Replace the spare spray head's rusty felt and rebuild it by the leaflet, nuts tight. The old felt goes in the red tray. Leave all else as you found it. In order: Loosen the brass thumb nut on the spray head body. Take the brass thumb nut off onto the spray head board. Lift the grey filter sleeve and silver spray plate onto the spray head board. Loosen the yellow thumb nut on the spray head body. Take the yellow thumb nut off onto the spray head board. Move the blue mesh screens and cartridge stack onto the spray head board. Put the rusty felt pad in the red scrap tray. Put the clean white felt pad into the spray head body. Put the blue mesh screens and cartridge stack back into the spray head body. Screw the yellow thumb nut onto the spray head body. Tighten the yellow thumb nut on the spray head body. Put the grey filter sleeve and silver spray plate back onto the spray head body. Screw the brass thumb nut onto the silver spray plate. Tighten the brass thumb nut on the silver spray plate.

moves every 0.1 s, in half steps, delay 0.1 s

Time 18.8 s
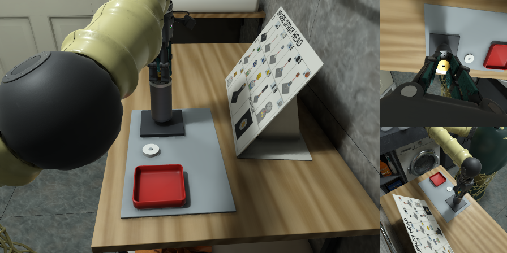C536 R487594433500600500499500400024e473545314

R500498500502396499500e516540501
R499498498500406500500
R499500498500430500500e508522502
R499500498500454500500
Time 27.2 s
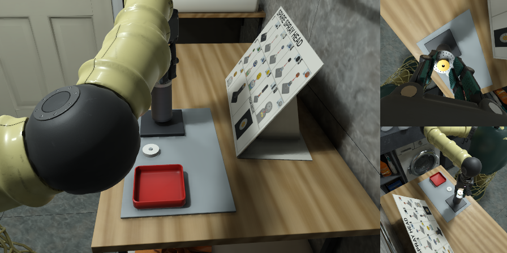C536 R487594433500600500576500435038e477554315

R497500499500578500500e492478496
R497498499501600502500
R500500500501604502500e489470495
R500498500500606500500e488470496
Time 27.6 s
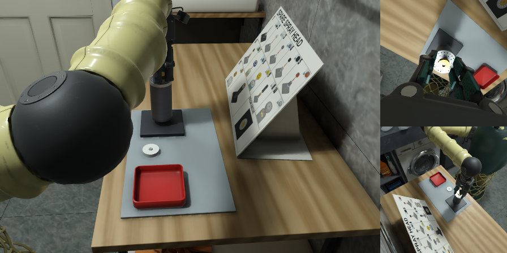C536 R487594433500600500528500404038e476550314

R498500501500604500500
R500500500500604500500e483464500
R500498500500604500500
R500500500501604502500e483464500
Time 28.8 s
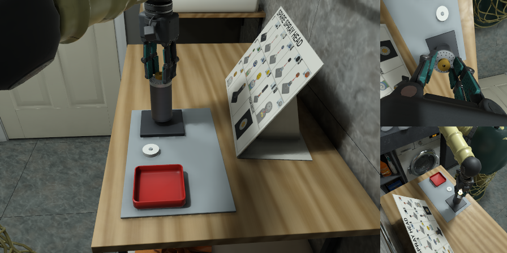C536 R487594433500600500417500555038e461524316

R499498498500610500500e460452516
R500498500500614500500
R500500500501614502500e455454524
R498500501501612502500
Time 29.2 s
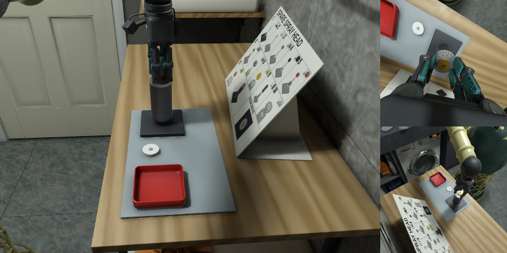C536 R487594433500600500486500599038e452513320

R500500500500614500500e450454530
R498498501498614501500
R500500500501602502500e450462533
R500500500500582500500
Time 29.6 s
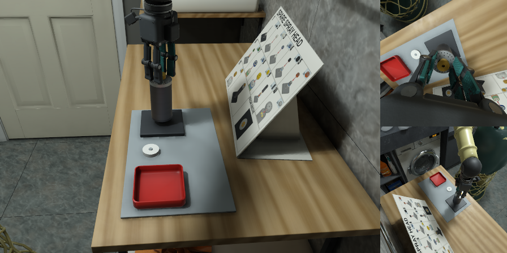C536 R487594433500600500566500575038e441503326

R499498498500556500500e470480521
R500498500500534500500
R500500500500518500500
R500500500
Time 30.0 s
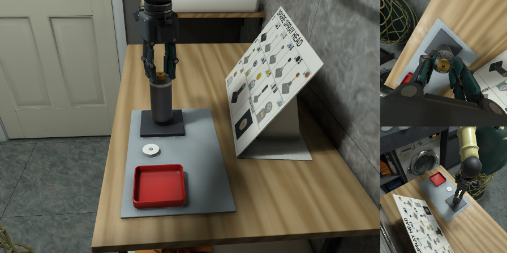C536 R487594433500600500589500545038e434498331

hold
R500500500500500500500
R500500500500500500477
hold
hold
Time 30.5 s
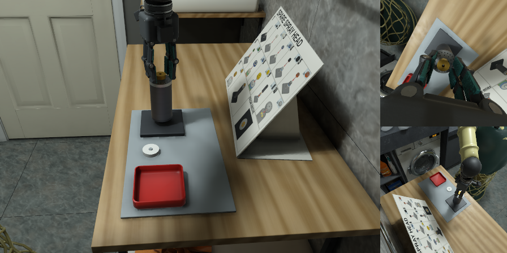C536 R487594433500600500590500544037e433498331

hold
hold
R498500501500472500500
R500500500500428500500e543526470
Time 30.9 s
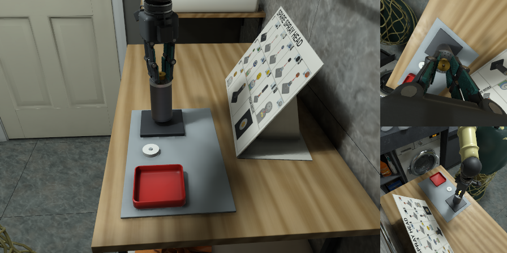C536 R487594433500600500590500544024e433498331

R500498500500400500500
R500498500502390499500e559546459
R500498500502390499500
R500498500500392500500e555550467
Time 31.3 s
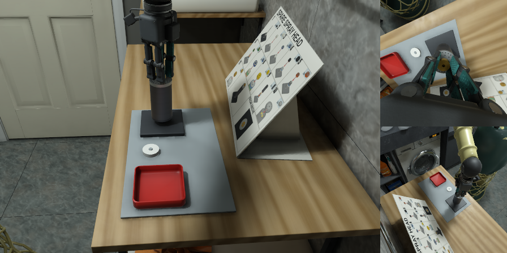C536 R487594433500600500543500590024e443504325

R500498500500392500500
R500498500501390502500e549550473
R500498500501392502500e547552477
R500498500500392500500
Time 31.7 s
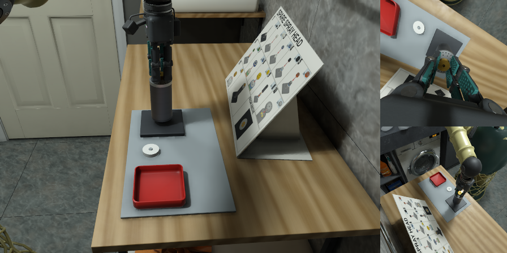C536 R487594433500600500463500593024e454515319

R500498500502392499500e539550483
R500498500502392499500
R500498500500392500500e534548489
R500498500500392500500
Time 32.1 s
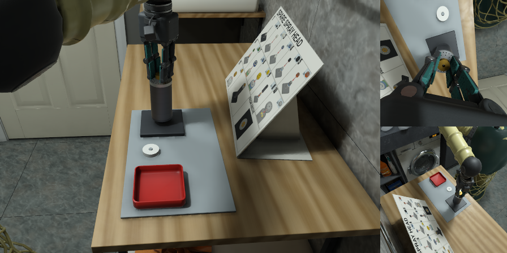C536 R487594433500600500407500536024e462525315

R500498500500390500500e529548492
R500498500502390499500
R500498500502390499500e525546495
R500498500502392499500
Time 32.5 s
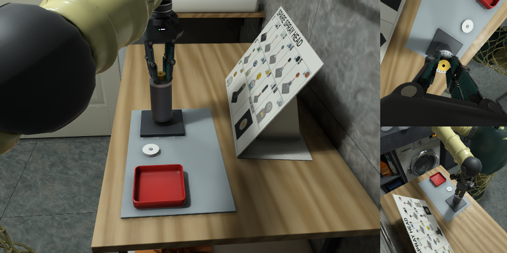C536 R487594433500600500410500456024e469535314

R500498500500392500500e520542498
R500498500502394499500
R500498500502396499500e517538500
R500498500502396499500
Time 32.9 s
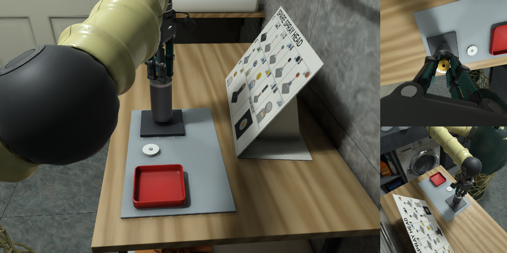C536 R487594433500600500470500405024e473544314

R500498500500396500500e515536504
R500498500502396499500
R500498500502406499500e511530502
R500498500500430500500
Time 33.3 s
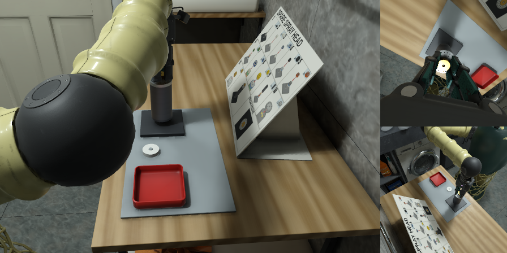C536 R487594433500600500547500412024e476551314

R500498500500454500500
R500498500500478500500
hold
hold
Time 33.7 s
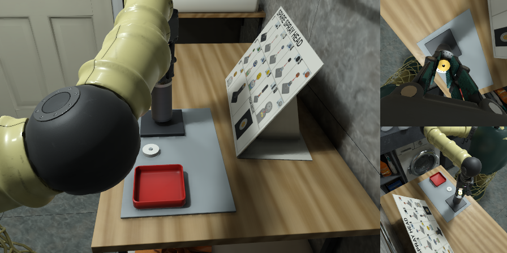C536 R487594433500600500576500435024e477554315

R500498500500500500514
hold
hold
hold
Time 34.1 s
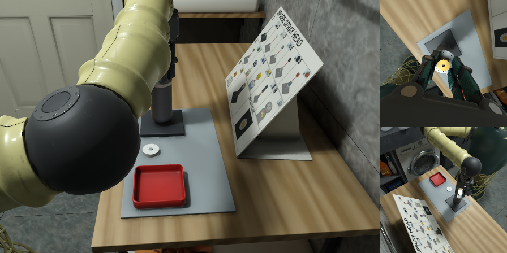C536 R487594433500600500576500435038e477554315

R498500501500504500500
R498500501500536500500e499494498
R500500500500576500500e495484496
R500500500500598500500
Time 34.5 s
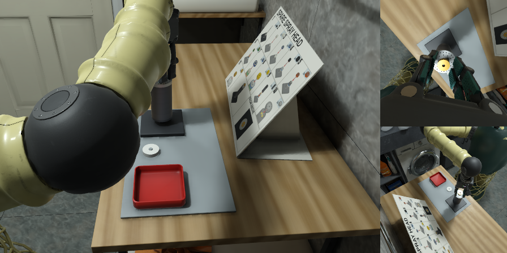C536 R487594433500600500568500427038e477554315

R499500498500604500500e488468496
R498498501500606500500
R500500500501606502500e486468497
R500498500500604500500e486468497
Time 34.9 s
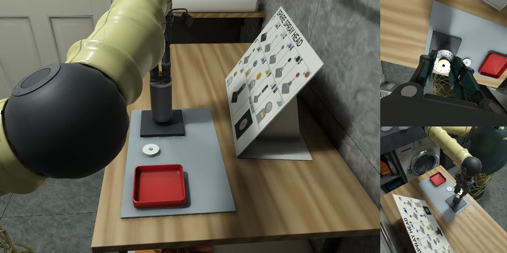C536 R487594433500600500498500400038e474547314

R499500498500604500500
R498498501500604500500e481462501
R500498500500608500500
R500500500501608502500e478460503
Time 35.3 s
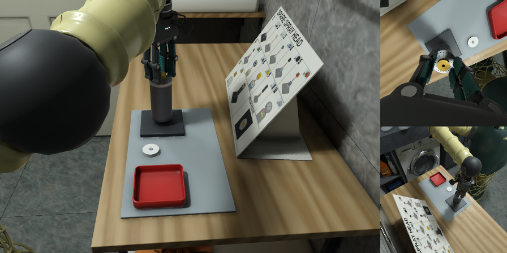C536 R487594433500600500428500431038e471539314

R500498500501608502500e478462503
R500500500498610501500
R500498500498610501500e471454508
R498498501500608500500
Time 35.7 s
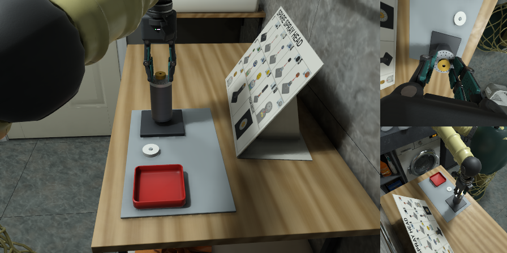C536 R487594433500600500400500507038e465529315

R500500500500608500500e470456509
R498500501500610500500
R498498501501610502500e463454513
R500498500501612502500e460454516
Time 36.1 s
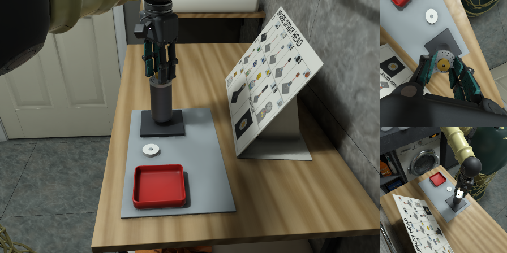C536 R487594433500600500437500578038e458519317

R500500500500614500500e456452521
R498498501500616500500
R498498501500614500500e447452529
R500498500500614500500
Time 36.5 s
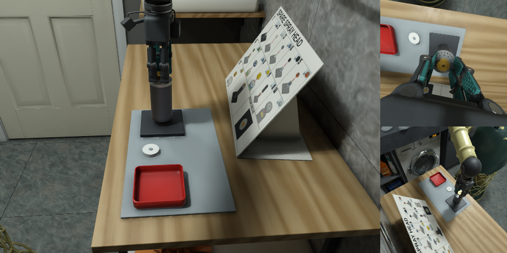C536 R487594433500600500518500598038e448508322

R502500499500602500500e451462531
R498498501500582500500
R500500500501558502500
R500500500500536500500
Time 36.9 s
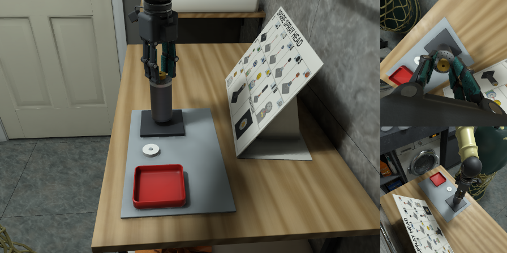C536 R487594433500600500581500559038e437500329

R500500500500518500500
hold
hold
R500500500500498500477
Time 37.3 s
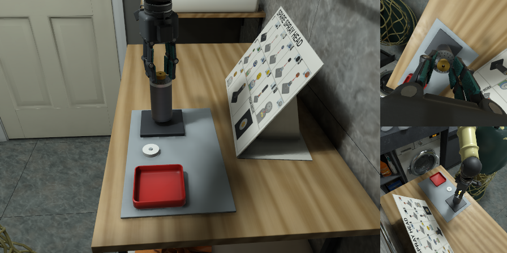C536 R487594433500600500590500544038e434498331

hold
hold
hold
R500498500500490500500
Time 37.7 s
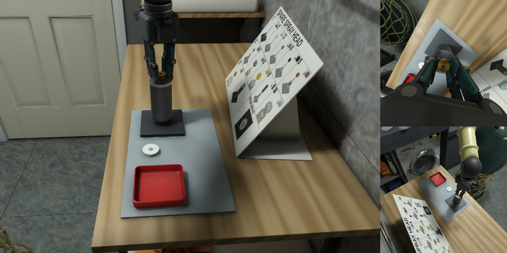C536 R487594433500600500590500544024e434498331

R500498500500450500500e531520478
R499498498500412500500e553536464
R499498498500394500500
R500498500502390499500e555546464
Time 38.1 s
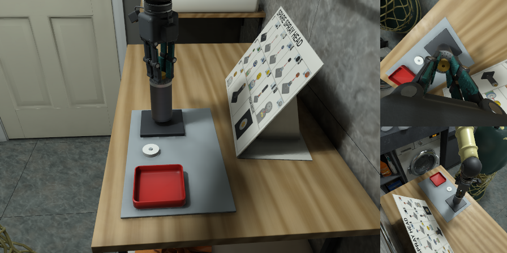C536 R487594433500600500569500572024e440502327

R500498500502392499500e557550466
R502498499502390499500
R500498500502392499500e548548474
R500498500502392499500
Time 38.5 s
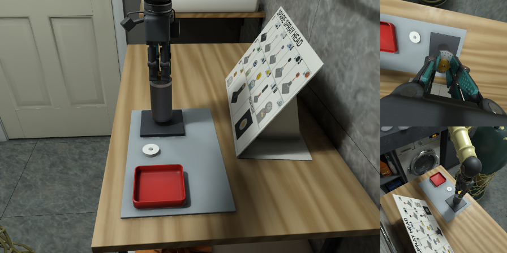C536 R487594433500600500493500600024e451512320

R500498500500390500500e544552479
R500498500500390500500
R500498500503392501500e537550484
R500498500502390499500e535550488
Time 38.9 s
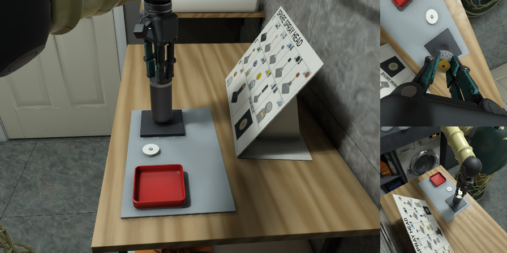C536 R487594433500600499422500563024e460522316

R500498500500390500500
R500498500500392500500e530546494
R500498500502392499500
R500498500500392500500e525546497
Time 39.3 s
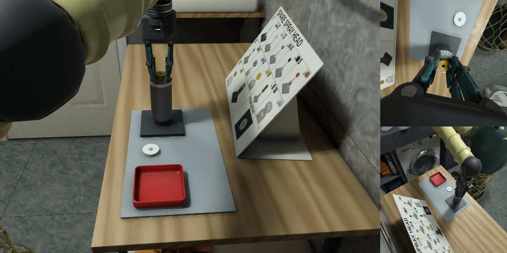C536 R487594433500600500401500486024e467532314

R500498500500394500500
R498498501502396499500e520540498
R498498501502398499500
R498498501500396500500e517538500
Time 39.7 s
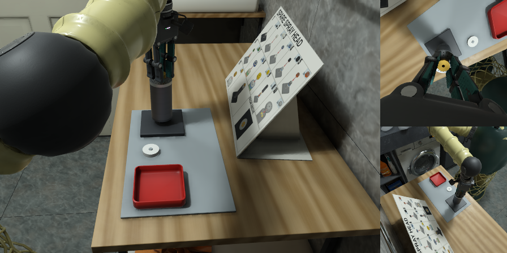C536 R487594433500600500442500418024e472541314

R498498501500396500500
R498498501500396500500e516538501
R498498501502396499500
R498498501500398500500e512534504
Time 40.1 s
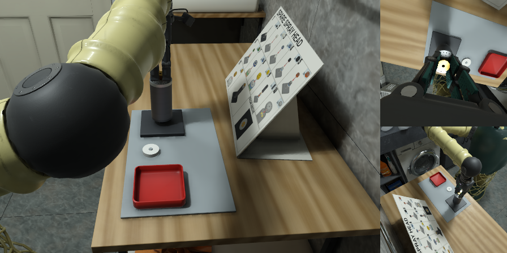C536 R487594433500600500517499401024e475549314

R498496501500414500500
R498492501501438502500
R497492499500464500500e503510501
hold
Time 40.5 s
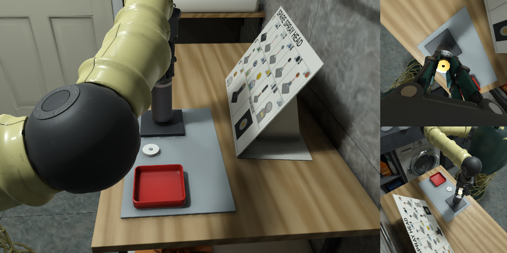C536 R487593433500600500572500431024e477554315

hold
R500500500
hold
R504486499500502500500
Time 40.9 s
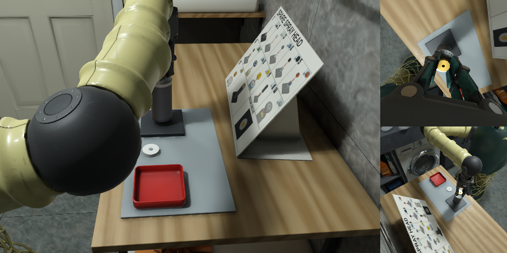C536 R487593433500600500576500435024e477555315

R509466496500504500500
R532464487500526500500e482452488
R562480474500554500500e481448479
R587492464501574502500e490470475
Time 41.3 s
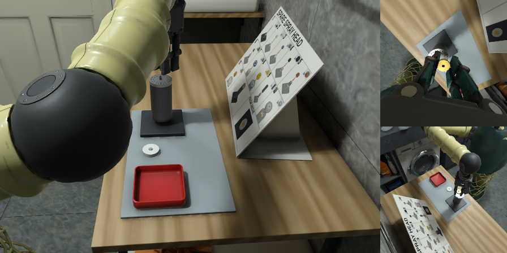C536 R492587431500600499566499425024e475550314

R597504462502582499500e497490478
R590526465500582500500e502502482
R578552468500584500500e506512484
R557578477499586498500e510522486
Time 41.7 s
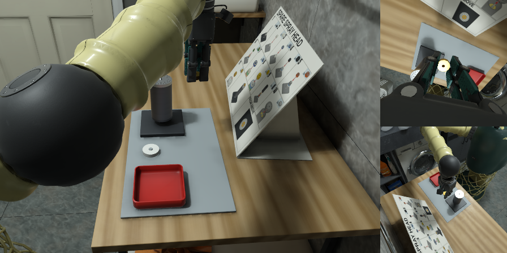C536 R511590423499600500511500401024e474546310

R535594488499584498500e511528488
R517604496499584498500e510524493
R504606499500582500500e509524496
R500596500500564500500e509528496
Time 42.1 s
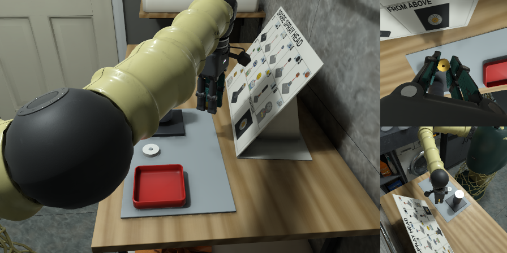C536 R519611421500600500449500414024e476551308

R500586500500540500500e510530498
R500568500500518500500e509526499
R498548501e507522495
R498526501
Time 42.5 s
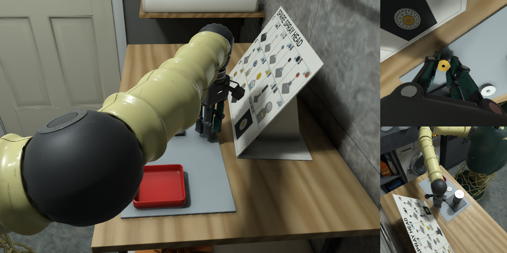C536 R518629421500600500429500430024e479557307

R500508500
R500502500500500500500
hold
R500502500500500500540
R500502500500500500540
R500502500500500500540
R500502500500500500540
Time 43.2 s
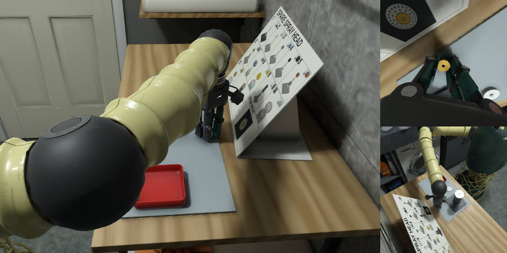C536 R518631421500600500429500430024e479559307

R500502500500500500540
R498500501500500500540
R497498499500500500521
hold
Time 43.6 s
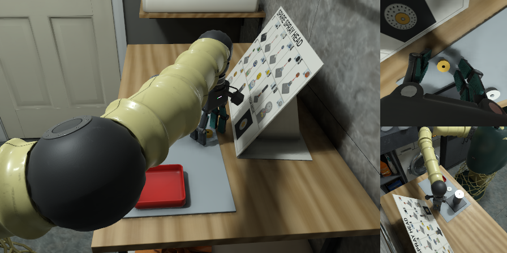C536 R518631421500600500428500430070e479559307

R500498500
R500478500
R500446500
R498416501500522500500e486458500
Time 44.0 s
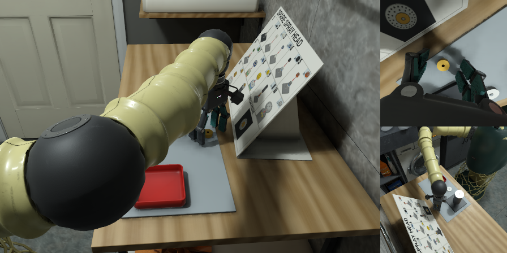C536 R518629420500600500429500430071e479558307

R498402501500552500500e481448504
R494398502500574500500e474436508
R487396506501586502500e469430512
R471402511499588503500e464426515
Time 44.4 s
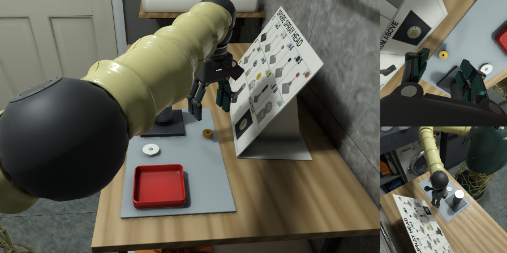C536 R518609421500600500409500458071e475547308

R452414519498590501500e461426517
R432438528498588501500e459430519
R416466534500586500500e459436519
R412486534500584500500e460442520
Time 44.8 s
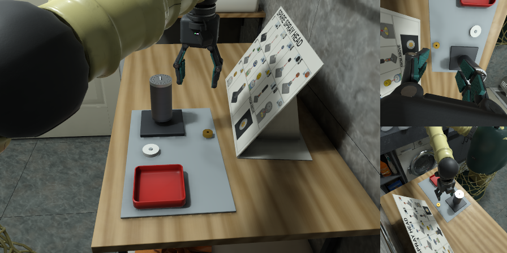C536 R508591424500600500403500524071e466531311

R414496533499578503500e462446522
R429502527499560503500e468458520
R450512520500536500500e480476514
R472512512501518502500
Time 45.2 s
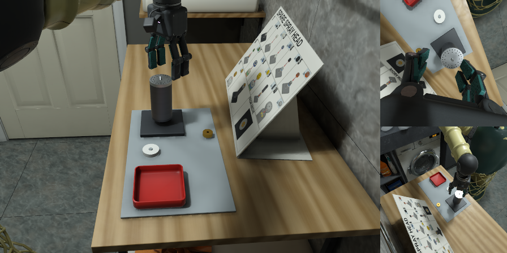C536 R491590431500600500430501572071e458519316

R491504504501506502500
R497500499
hold
R500500500
